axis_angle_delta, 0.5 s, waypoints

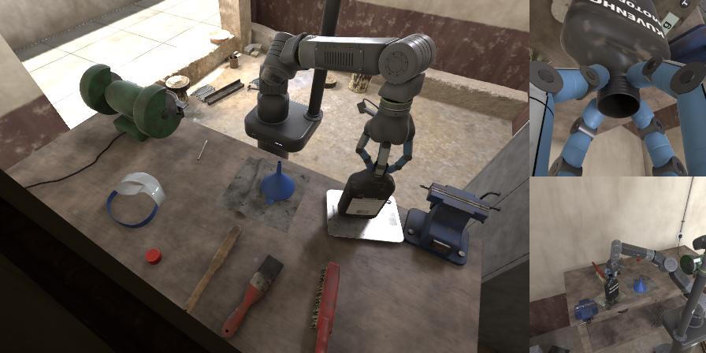R 386 493 236, 10 16 -98, -15 98 15, 28, tips 0 -20 146, 21 0 146, 0 23 147, -23 -1 147. Camera 901 462 721, -55 -31 -77, -50 87 0

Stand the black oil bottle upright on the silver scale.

position: 0.0 0.0 -0.3; gripper: 3.5; thumb: 0.0 -0.4 0.0; index: 0.4 0.0 0.1; middle: 0.0 0.4 0.0; ring: -0.4 0.0 0.0
